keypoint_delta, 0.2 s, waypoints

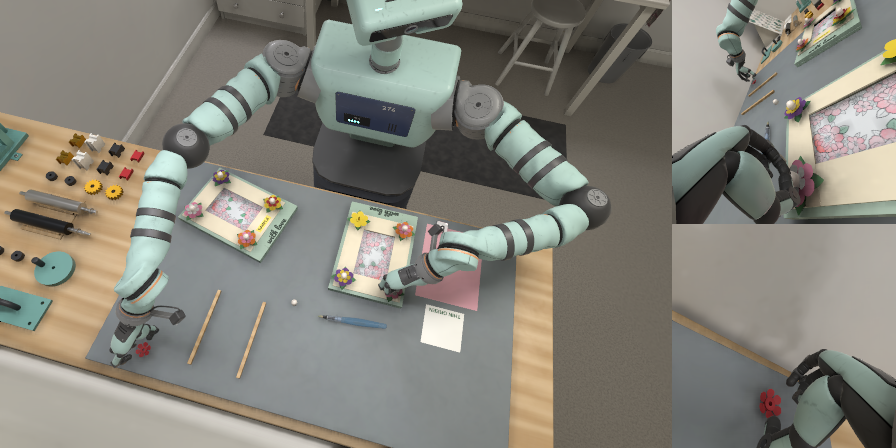R -382 884 163, 0 100 0, -64 0 -77, 26, tips 13 13 90, 13 66 91, 6 37 63. L 164 861 294, -1 100 -1, 96 1 28, 0, tips 14 -32 87, 17 -41 88, 6 -37 55. Base. Camera 911, 3 88 47, 100 -4 0

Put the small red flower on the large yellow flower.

R499513498499499497506500506t501504500i501495500m500500500 L500514499501499502501499502t503485494i502513493m500499498 B500500500
